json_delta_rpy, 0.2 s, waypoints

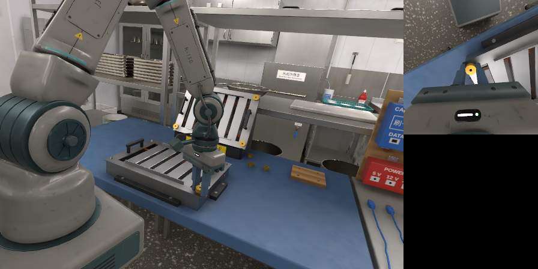R 376 -111 881, 1 -1 -100, 20 98 -1, 23. Base. Camera -78 -400 1221, 79 53 -32, 58 -81 11

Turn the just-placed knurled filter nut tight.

{"arm": {"position": {"x": 0.1, "y": -0.1, "z": -1.0}, "grip": 0.33}}
